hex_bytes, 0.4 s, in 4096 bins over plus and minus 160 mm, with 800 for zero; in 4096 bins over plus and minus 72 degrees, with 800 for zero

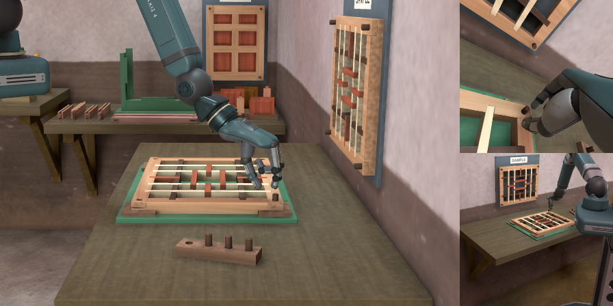R 74 342 1231, 18 98 -3, 88 -18 -44, 9, tips 15 29 124, 15 64 125, 6 43 74. Base. Camera 413, 0 22 97, 100 -1 0

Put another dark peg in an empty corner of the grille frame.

7F77FF7F2800800800E7380080080080280D801800800800800800800
